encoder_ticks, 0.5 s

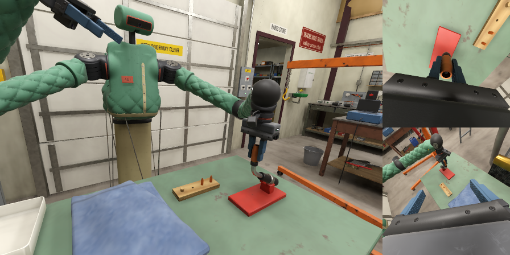R joints 62 39 -30 113 -87 80 -4, 752 -121 1378, 25 78 -57, 93 -36 -8, 110. L joints 59 41 -50 90 -115 107 141, 870 311 1042, 0 0 -100, -97 -25 0, 24. Torso joints 780. Camera 1272 -113 1276, -88 39 -26, 40 92 5
2751,2492,1707,3332,1056,2963,2000,110,2719,2510,1479,3067,740,3260,3655,24,780

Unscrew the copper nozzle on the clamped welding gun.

2751,2492,1707,3332,1056,2962,2000,110,2719,2511,1483,3069,738,3260,3677,36,780
